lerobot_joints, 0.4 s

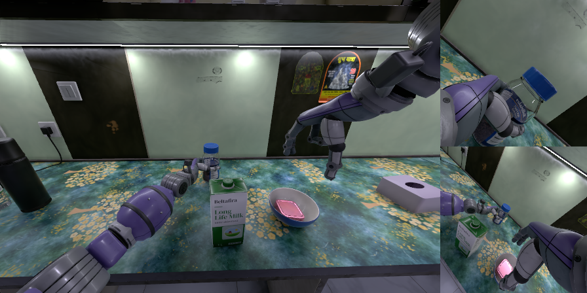R joints 143 63 -72 120 90 -87 43, 471 -190 1085, 3 1 -100, 95 30 3, 82, tips 15 -2 124, 24 95 126, 6 96 125, -10 40 66. L joints 88 15 -46 58 -138 14 -95, 789 9 891, 42 -88 -21, -90 -43 0, 55, tips 14 -13 123, 21 -84 125, 4 -81 125, -12 -88 121. Torso joints 315. Camera 209 -3 1231, 92 -2 -40, -3 -100 0
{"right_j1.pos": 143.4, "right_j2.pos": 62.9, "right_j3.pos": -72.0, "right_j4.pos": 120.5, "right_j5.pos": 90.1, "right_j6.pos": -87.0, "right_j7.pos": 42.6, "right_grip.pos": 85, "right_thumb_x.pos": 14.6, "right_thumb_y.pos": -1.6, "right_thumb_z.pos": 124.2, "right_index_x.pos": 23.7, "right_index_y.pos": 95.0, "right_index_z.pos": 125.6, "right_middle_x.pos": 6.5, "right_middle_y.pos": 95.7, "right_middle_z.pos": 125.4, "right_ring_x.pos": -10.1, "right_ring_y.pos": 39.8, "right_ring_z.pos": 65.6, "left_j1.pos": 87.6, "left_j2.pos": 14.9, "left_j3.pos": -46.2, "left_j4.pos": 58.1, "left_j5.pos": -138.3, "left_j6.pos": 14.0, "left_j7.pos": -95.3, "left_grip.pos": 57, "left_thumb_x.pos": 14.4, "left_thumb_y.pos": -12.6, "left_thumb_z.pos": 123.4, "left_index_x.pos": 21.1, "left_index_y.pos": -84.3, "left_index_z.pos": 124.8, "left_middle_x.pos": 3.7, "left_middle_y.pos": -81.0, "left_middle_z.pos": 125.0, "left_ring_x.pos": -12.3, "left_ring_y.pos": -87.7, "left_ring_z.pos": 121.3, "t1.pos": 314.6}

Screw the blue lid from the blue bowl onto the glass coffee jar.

{"right_j1.pos": 143.4, "right_j2.pos": 63.0, "right_j3.pos": -71.9, "right_j4.pos": 120.5, "right_j5.pos": 90.2, "right_j6.pos": -86.9, "right_j7.pos": 42.6, "right_grip.pos": 86, "right_thumb_x.pos": 14.6, "right_thumb_y.pos": -1.9, "right_thumb_z.pos": 124.5, "right_index_x.pos": 23.6, "right_index_y.pos": 94.9, "right_index_z.pos": 125.6, "right_middle_x.pos": 6.0, "right_middle_y.pos": 96.3, "right_middle_z.pos": 125.7, "right_ring_x.pos": -10.1, "right_ring_y.pos": 39.9, "right_ring_z.pos": 65.3, "left_j1.pos": 90.0, "left_j2.pos": 11.7, "left_j3.pos": -49.0, "left_j4.pos": 49.7, "left_j5.pos": -136.1, "left_j6.pos": 9.4, "left_j7.pos": -96.7, "left_grip.pos": 42, "left_thumb_x.pos": 19.0, "left_thumb_y.pos": -57.6, "left_thumb_z.pos": 110.3, "left_index_x.pos": 21.3, "left_index_y.pos": -60.8, "left_index_z.pos": 122.4, "left_middle_x.pos": 3.6, "left_middle_y.pos": -64.0, "left_middle_z.pos": 120.0, "left_ring_x.pos": -12.0, "left_ring_y.pos": -79.7, "left_ring_z.pos": 121.2, "t1.pos": 314.6}
